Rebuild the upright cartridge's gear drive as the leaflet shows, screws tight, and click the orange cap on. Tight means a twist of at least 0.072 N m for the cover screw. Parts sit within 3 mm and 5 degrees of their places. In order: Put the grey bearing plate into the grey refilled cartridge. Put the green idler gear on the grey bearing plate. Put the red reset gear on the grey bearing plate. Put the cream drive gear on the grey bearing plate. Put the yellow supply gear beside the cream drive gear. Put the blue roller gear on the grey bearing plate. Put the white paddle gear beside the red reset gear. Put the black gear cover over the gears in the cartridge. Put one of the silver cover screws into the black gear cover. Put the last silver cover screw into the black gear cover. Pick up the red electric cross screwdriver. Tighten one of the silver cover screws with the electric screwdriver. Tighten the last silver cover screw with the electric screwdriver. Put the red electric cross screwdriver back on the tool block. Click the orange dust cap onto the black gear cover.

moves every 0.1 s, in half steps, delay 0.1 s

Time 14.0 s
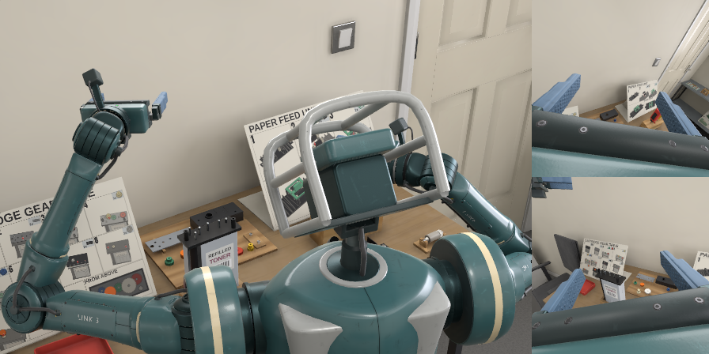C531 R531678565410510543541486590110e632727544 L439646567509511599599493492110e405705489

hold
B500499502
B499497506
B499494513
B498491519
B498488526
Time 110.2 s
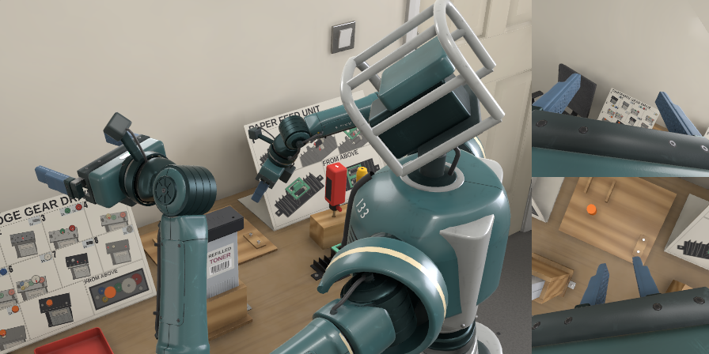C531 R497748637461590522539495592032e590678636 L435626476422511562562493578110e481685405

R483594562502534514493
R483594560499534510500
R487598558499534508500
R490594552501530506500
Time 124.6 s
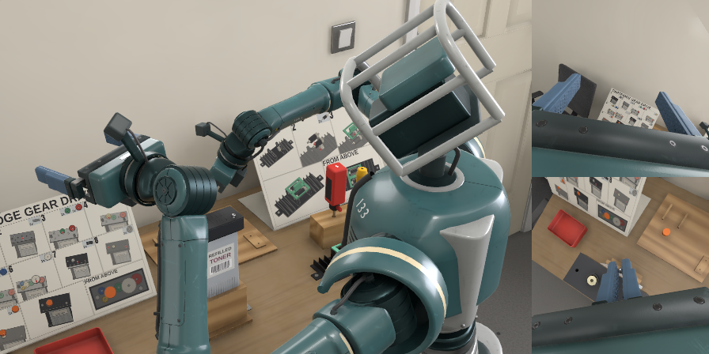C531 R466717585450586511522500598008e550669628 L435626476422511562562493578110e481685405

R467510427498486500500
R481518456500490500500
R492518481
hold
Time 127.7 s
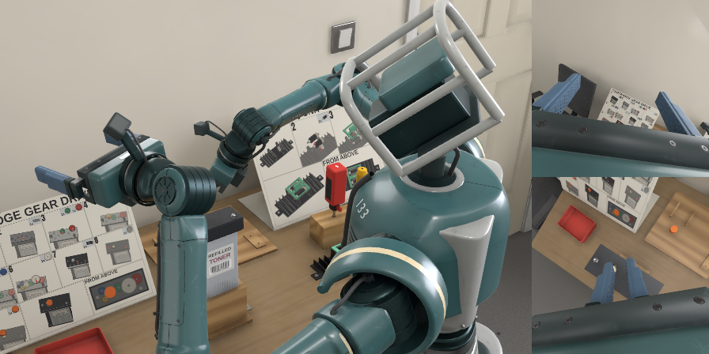C531 R470713582451586511523501597023e548667627 L435626476422511562562493578110e481684405

R579490589500522498508
R579496589500522496500
R581498589499522494509
R581502589499522492500e600504512
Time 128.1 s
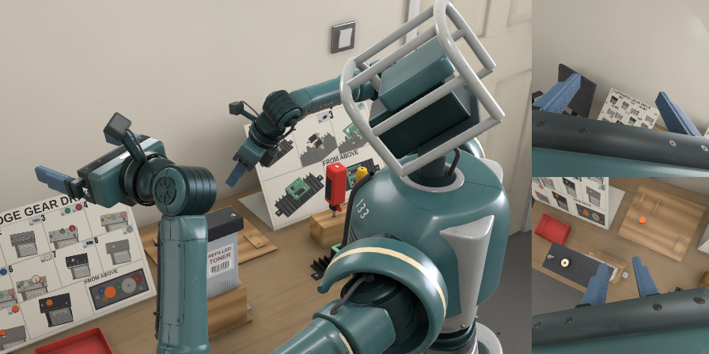C531 R489711602455587519540500592044e574669635 L435626476422511562562493578110e481685404

R583502589499524490509
R583504587497524488500
R583508587494522487509
R583510587492522485500
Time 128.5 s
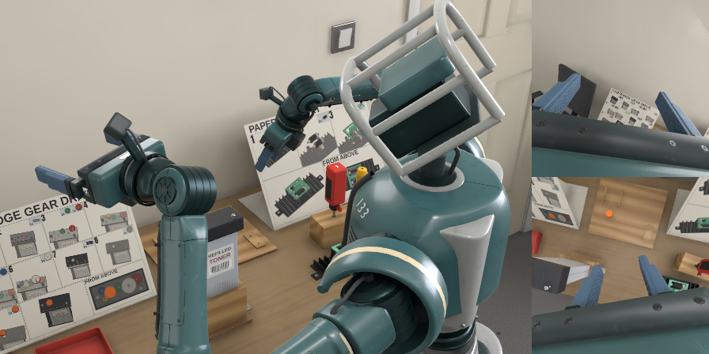C531 R504711618464590523553499585057e590670636 L435625476422511562562493578110e482684404

R583512587492522483509
R583514585490524483500
R585516584486524482508
R585518582484522482500
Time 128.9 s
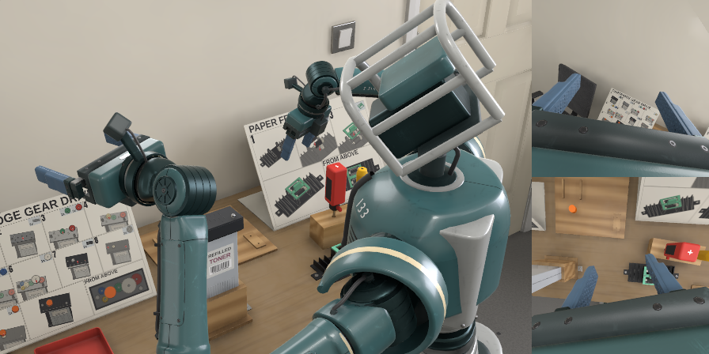C531 R524714639481596520568498574079e608674632 L435626476422511562562493578110e482684404

R582522581482522482506
R580528579480522484500
R578532575480522484500
R566542564482520486500
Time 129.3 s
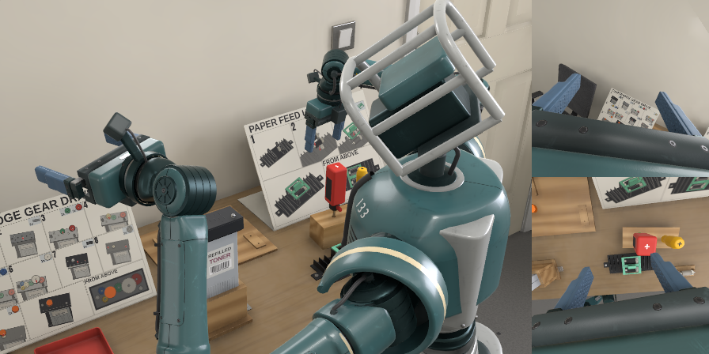C531 R539719653493599509577500564085e614675630 L435626476422511562562493578110e482684404

R552548548485518490500
R530542529491510493500
R512528513496504497500
R502514504
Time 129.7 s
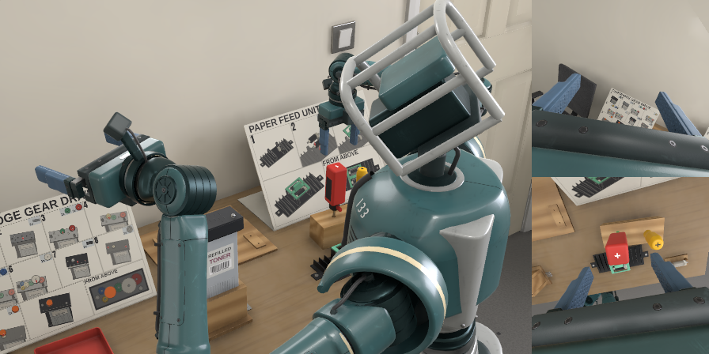C531 R548728662500600500583500556085e616675629 L435625476422511562562493578110e482684404

R500504500
hold
hold
hold
R498510496500504500497
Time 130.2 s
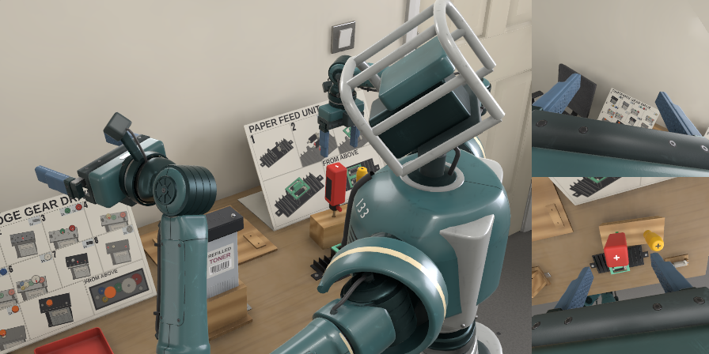C531 R548729662500600500583500555085e616675629 L435625476422511562562493578110e482684404

R497524494500508500489
R495546493500512500500e500506500
R495564491500514500491e498506500
R495578493e494504503
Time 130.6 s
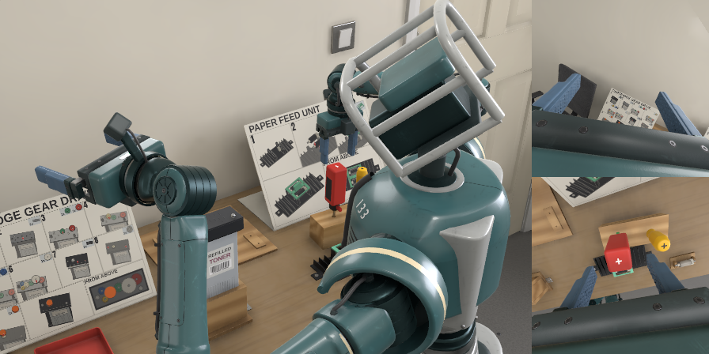C531 R548736661500600500587500550069e615675629 L435626476422511562562493578110e481685405

R498584496500504502496e488500503
R500578500e487502506
R500564500
R500542500
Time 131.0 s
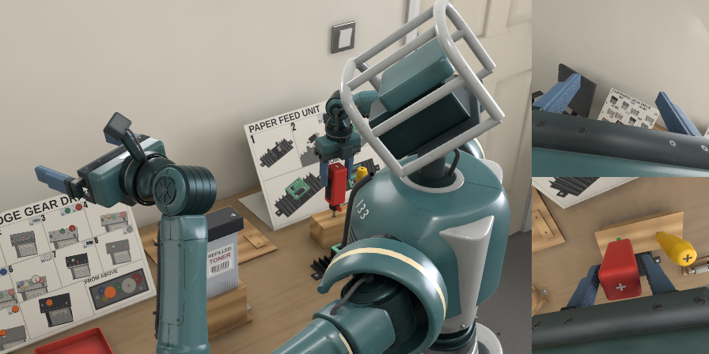C531 R547754660500600500588500547061e613676631 L435626476422511562562493578110e481685405

R500522500
hold
R500502500
hold
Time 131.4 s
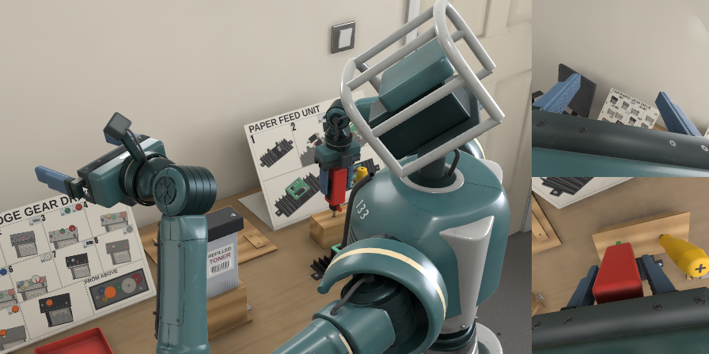C531 R547757660499600500588501547061e612676631 L435625476422511562562493578110e481685405

R500500500500500500465
hold
hold
hold
hold
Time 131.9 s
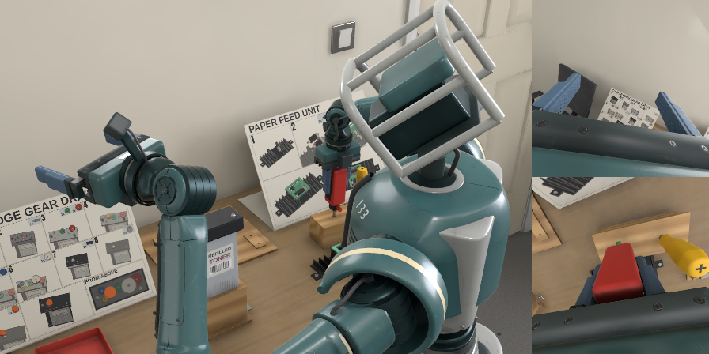C531 R547757660500600500588501547043e612676631 L435625476422511562562493578110e481685405

hold
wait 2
R500488498
R500476498500500500500
R500454500
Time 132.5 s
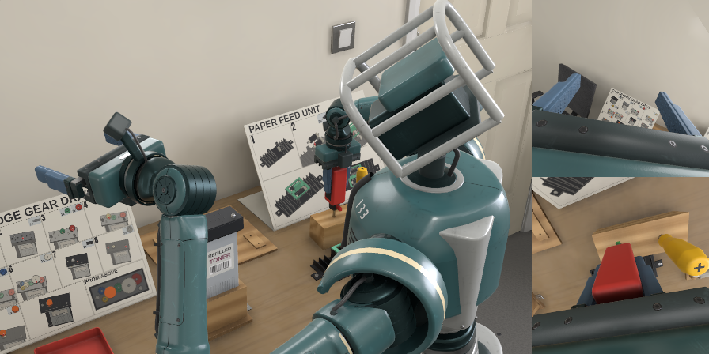C531 R547756660500600500588500547042e612676631 L435626476422511562562493578110e481685405

R500438500
R500430500
R498430498502500500500
R491426491506500501500
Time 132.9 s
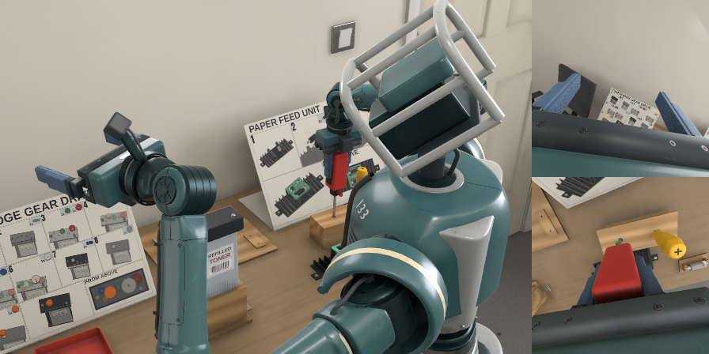C531 R547741660500600500588500547042e615675629 L435625476422511562562493578110e481685405

R484422482511500505500
R470420465517500510500
R456422451524500513500
R447424442526498517500
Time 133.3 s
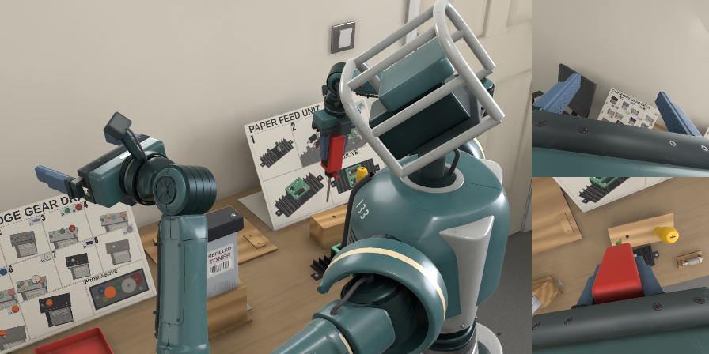C531 R542727655495599510588500547042e617675628 L435625476422511562562493578110e481685405

R442428439525498519500
R440432435521498520500
R439436431517498520500
R439436429512498519500
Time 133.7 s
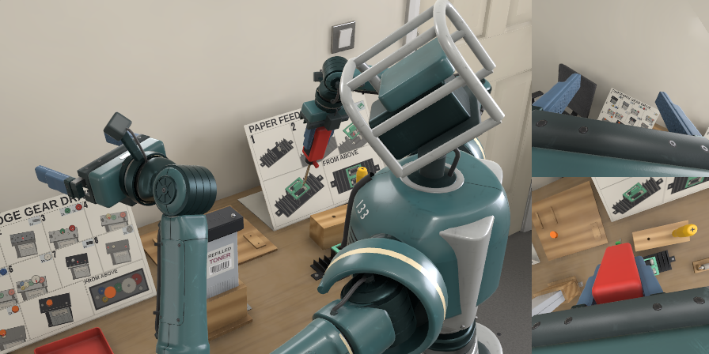C531 R530713642482595527587503548042e615675629 L435625476422511562562493578110e481685405

R441438427506498517500
R440440425502496516500
R440444423495496513500e425482515
R440446421491496505500e415472516
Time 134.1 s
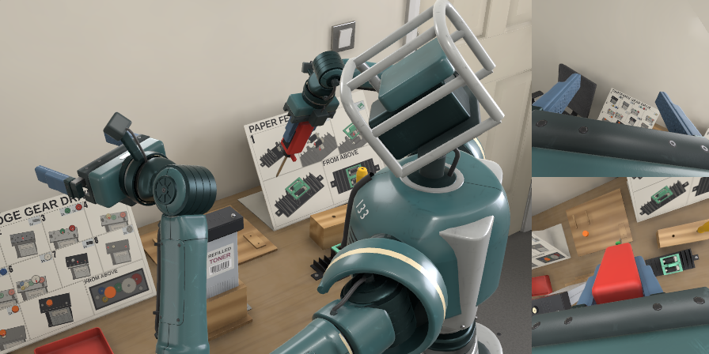C531 R516699624469590529585513551042e599672634 L435625476422511562562493578110e481685405

R442446420486496502500
R442448418483496496500
R444450418481498490500
R443452416480498484500
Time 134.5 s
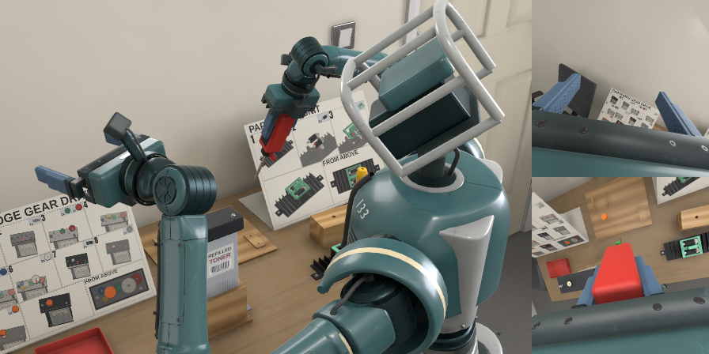C531 R504688607471594518585516551042e578665635 L435626476422511562562493578110e481685405

R445456414479498480500e394450473
R445460412481498476500e402432460
R447464414485498474500e413420448
R450478421489498475500e423428443
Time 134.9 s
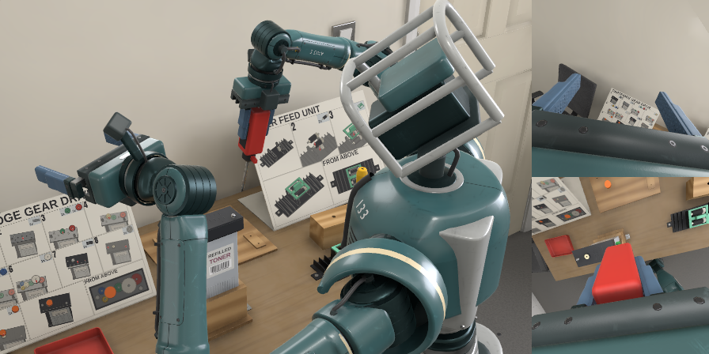C531 R494680591486599506586509550042e561656630 L435625476422511562562493578110e481685405

R456494433491500479500e437444445
R470506455494500487500e459470465
R485510478497500494500
hold
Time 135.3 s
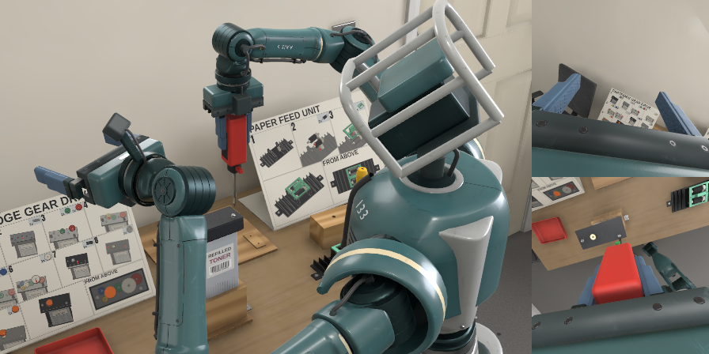C531 R485680579500600500587500550042e546644619 L435626476422511562562493578110e481684405

R500502500
hold
hold
R498502502
R497506504
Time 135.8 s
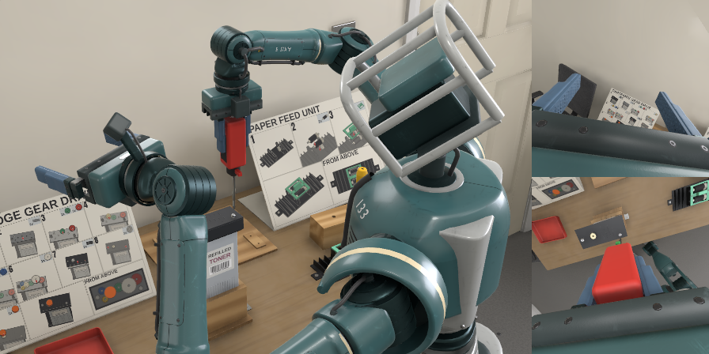C531 R485681579500600500587500550042e546645619 L435626476422511562562493578110e481685405

R497512506
R495516507
R497516504
R500514502
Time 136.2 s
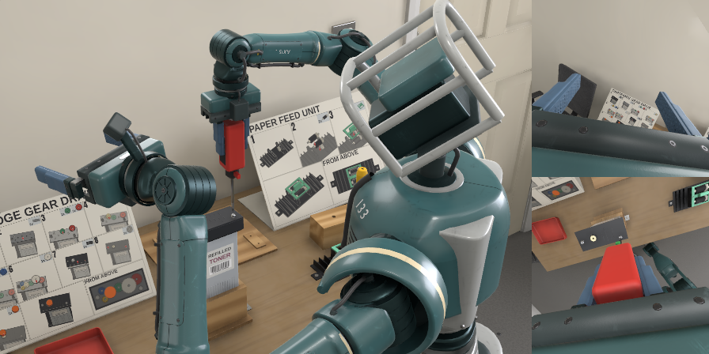C531 R485683580499600500587500550042e546646620 L435626476422511562562493578110e481685405

R500510500
R500504500
R500502500
hold
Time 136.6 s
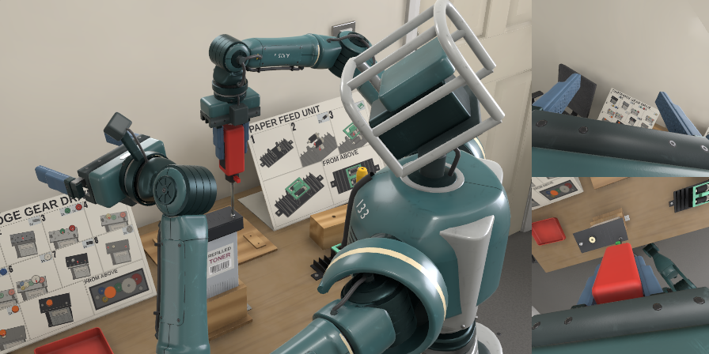C531 R485685580500600500587500550042e546647620 L435625476422511562562493578110e481684405

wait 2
R498506500
R498508500
R498510500
R498514502
hold
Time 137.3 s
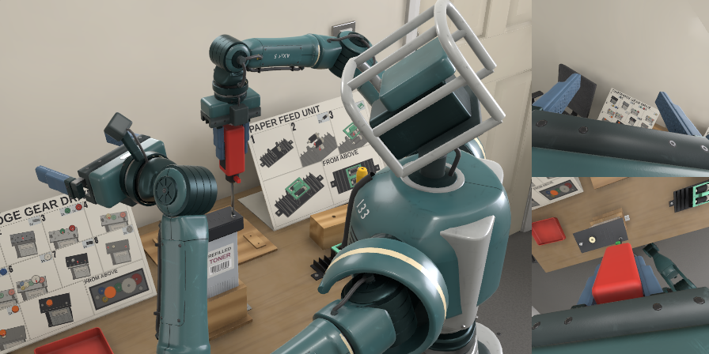C531 R485685580500600500587500550042e546647620 L435625476422511562562493578110e481685405

R498516502
hold
hold
R498518502
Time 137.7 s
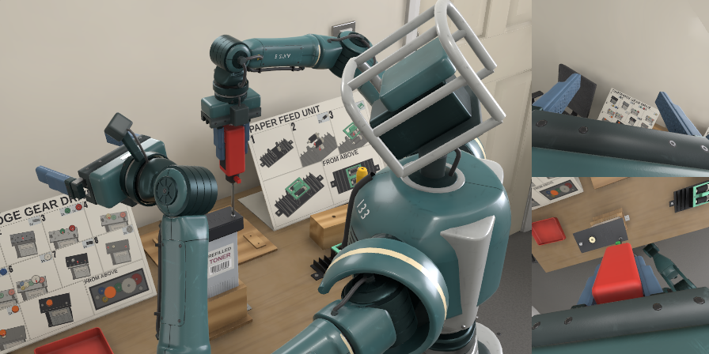C531 R485685580500600500587500550042e546647620 L435625476422511562562493578110e481685405

hold
hold
R496518502
hold
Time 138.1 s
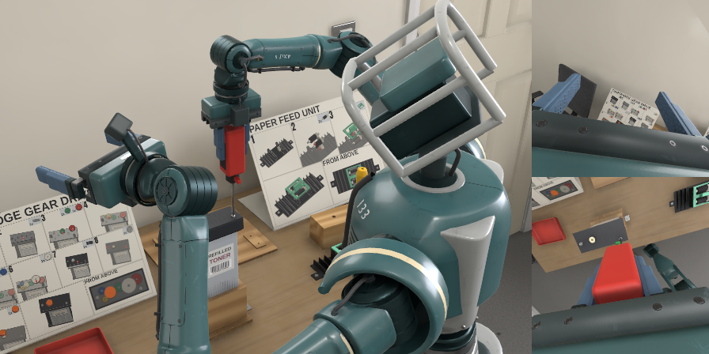C531 R485686580499600500587500550042e546647620 L435625476422511562562493578110e481685405

hold
hold
hold
hold
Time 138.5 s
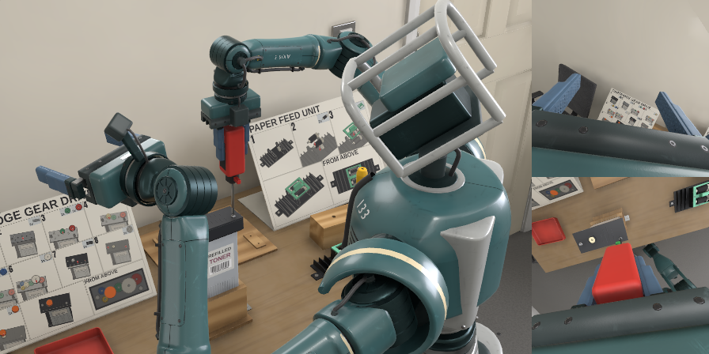C531 R485686580500600500587500550042e546647620 L435625476422511562562493578110e481685405

hold
hold
hold
hold
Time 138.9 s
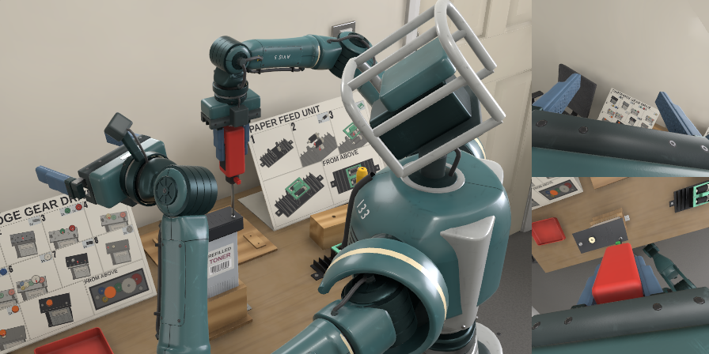C531 R485686580500600500587500550042e546647620 L435625476422511562562493578110e481685405

hold
hold
hold
R498514502
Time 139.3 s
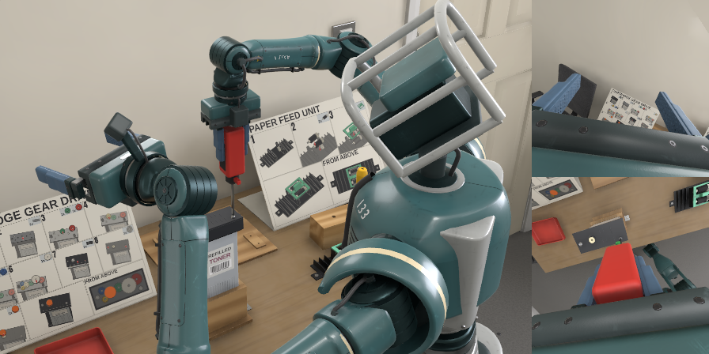C531 R485686580500600500587500550042e546647620 L435625476422511562562493578110e481685405

hold
hold
hold
hold
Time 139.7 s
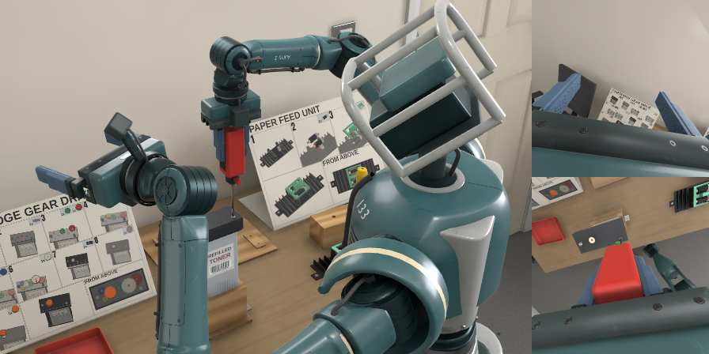C531 R485687580500600500587500550042e546648620 L435625476422511562562493578110e481685405

hold
hold
hold
hold
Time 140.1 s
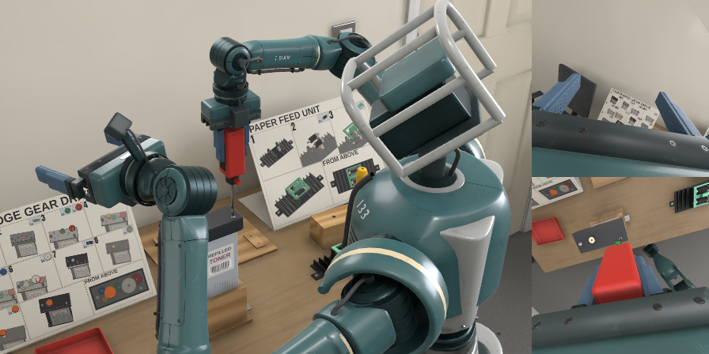C531 R485687580500600500586500551042e546648620 L435625476422511562562493578110e481685405

hold
hold
hold
hold
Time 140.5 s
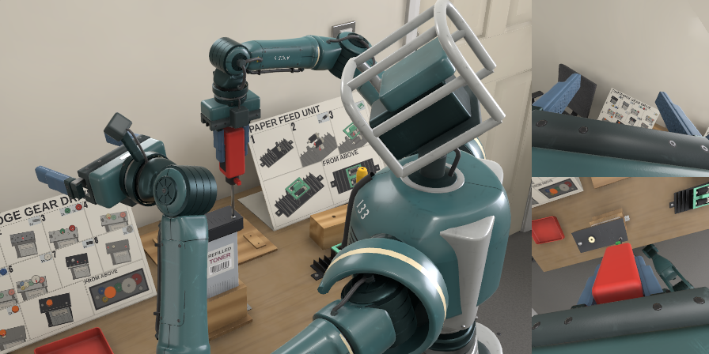C531 R485687580500600500586500552042e546648620 L435625476422511562562493578110e481684405

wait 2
R498508502500504500500
R498504502500502500500
R500502502500500500500
R500498502500498500500
R500496500
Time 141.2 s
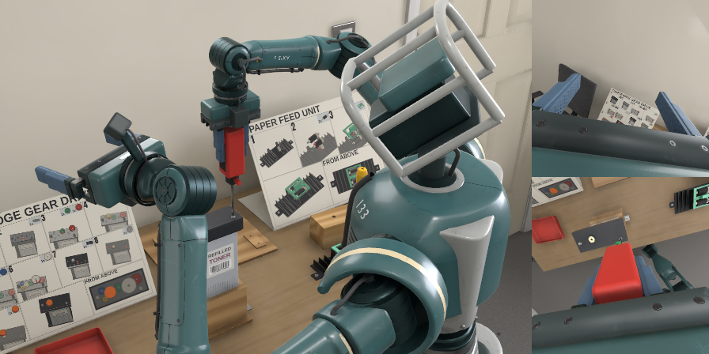C531 R485687580500600500585500552042e546648620 L435625476422511562562493578110e481685405

R500494500500498500500
R500492500
R500490500500498500500
hold
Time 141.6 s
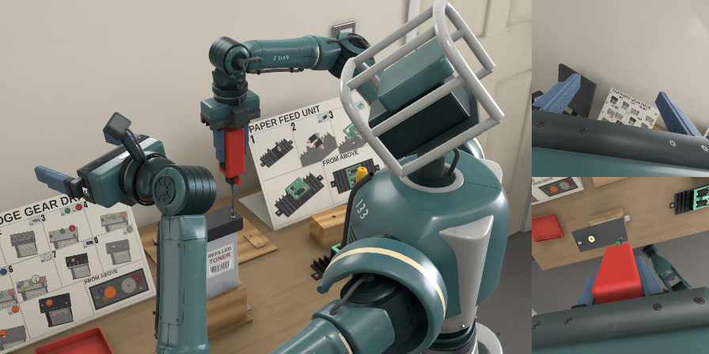C531 R485686580500600500585500553042e546648620 L435626476422511562562493578110e481684405

hold
hold
hold
R500492498
R493484495
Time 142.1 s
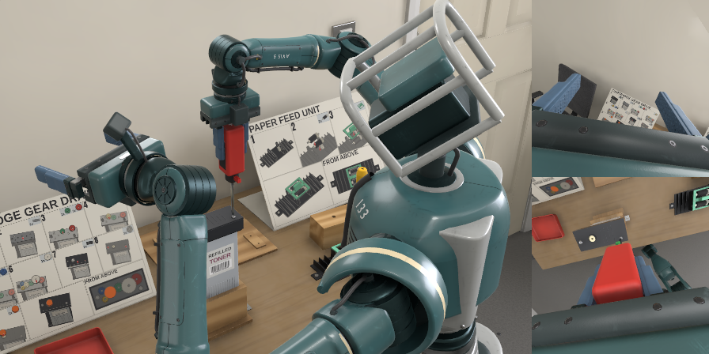C531 R484685580500600500584500554042e546647620 L435625476422511562562493578110e481684405

R476474485
R455468475
R435470464
R422478457
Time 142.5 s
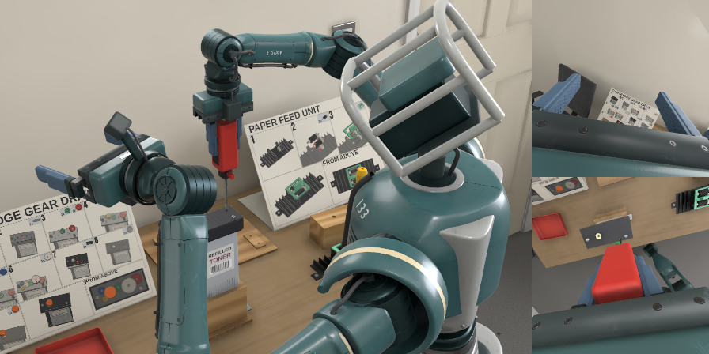C531 R478680577500600500584500554042e538644613 L435625476422511562562493578110e481684405

R424490457
R433500462
R454508473
R476510487
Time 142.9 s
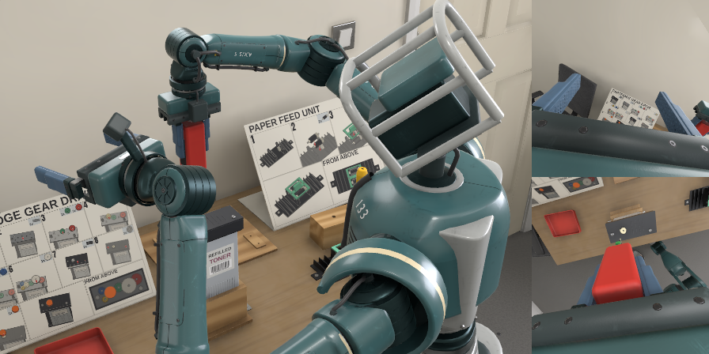C531 R464678569500600500584500554042e529643602 L435626476422511562562493578110e481684405

R492506497
R498502500
hold
hold
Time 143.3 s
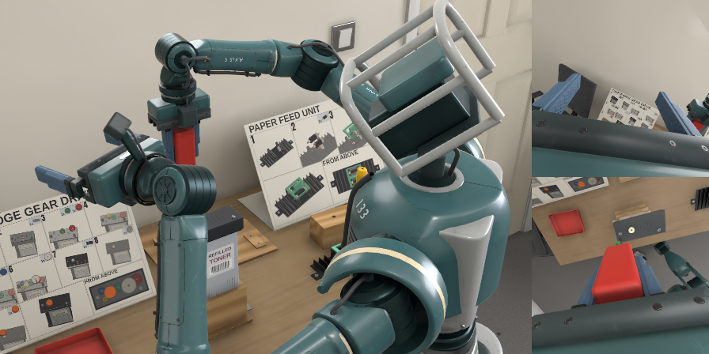C531 R461680567500600500584500554042e526644600 L435625476422511562562493578110e481684405

R498502504
R497506506
R497512508
R497516508
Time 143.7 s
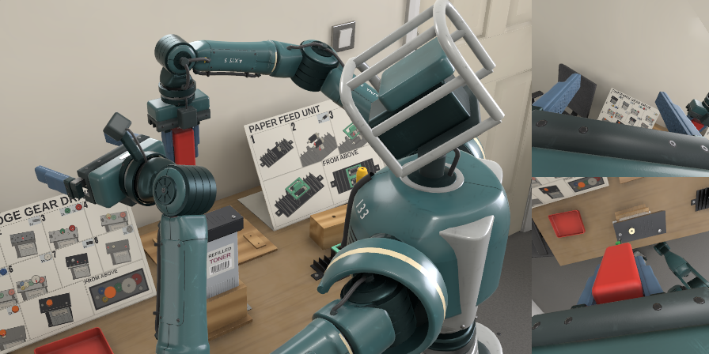C531 R461681568500600500584500554042e526644600 L435625476422511562562493578110e481684405

R497518506
R498516502
R500510500
R500504500
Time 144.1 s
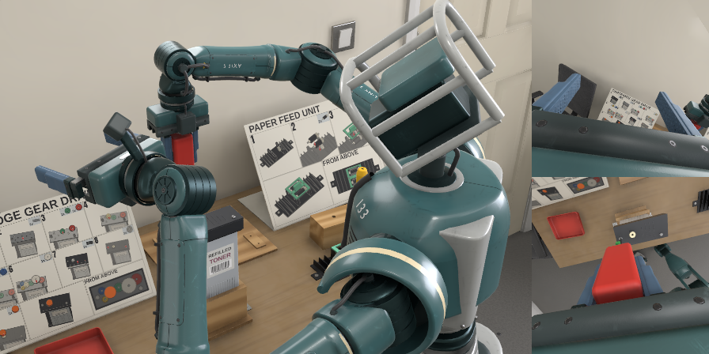C531 R460685569500600500584500554042e526646601 L435626476422511562562493578110e481685405

hold
hold
R500504500
R500508500
R500510500
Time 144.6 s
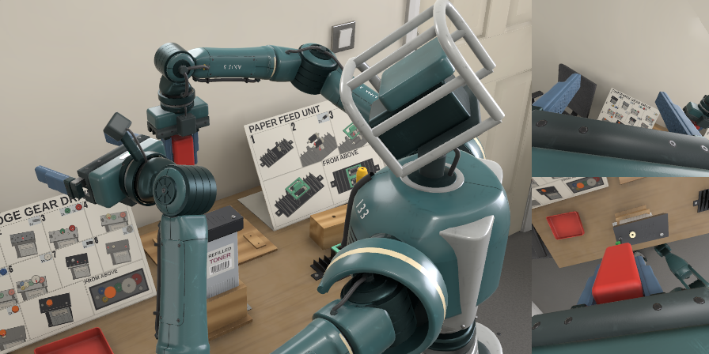C531 R460685569500600500584500554042e526647601 L435625476422511562562493578110e481684405

R498514500
hold
R498516500
hold
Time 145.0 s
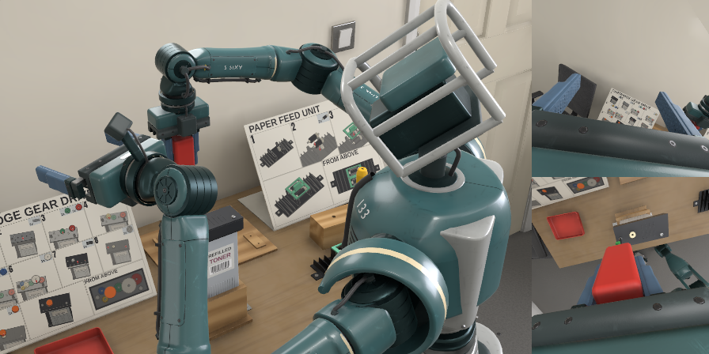C531 R460686569500600500584500554042e526647601 L435625476422511562562493578110e481685405

hold
R498518502
hold
hold
